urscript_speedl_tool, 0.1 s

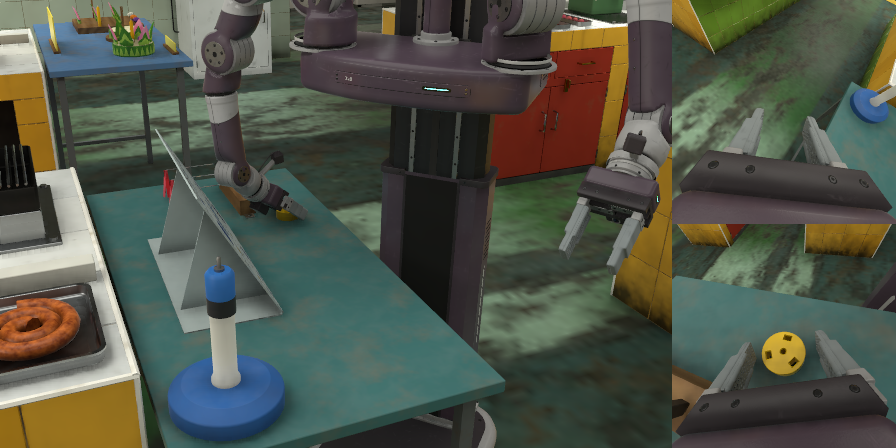R -111 744 1703, 51 64 57, 76 -2 -66, 84. L 347 457 899, -49 65 -59, -77 -1 63, 56. Base. Camera 766, 0 42 91, 100 -1 0

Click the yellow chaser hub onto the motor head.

speedl(in_tool([0.006, -0.002, 0.000, -0.04, -0.05, -0.03]), a=5) # right
rq_move(136) # right
speedl(in_tool([0.000, 0.000, 0.000, 0.00, 0.00, 0.00]), a=5) # left
rq_move(104) # left
set_base([0.000, 0.000, 0.00])
